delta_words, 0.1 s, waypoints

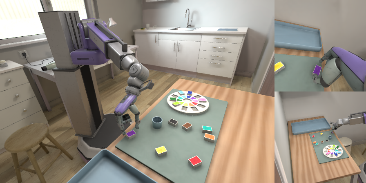R -51 396 417, 21 92 -34, -85 0 -53, 23, tips 15 18 122, 15 77 123, 6 36 87, -9 32 78, -18 32 70. Base. Camera 1245, -3 48 88, 100 6 0

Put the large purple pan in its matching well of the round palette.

R down 16 tipaway 0t500501500i500499500m500500499r500499498l500500500 B500500500
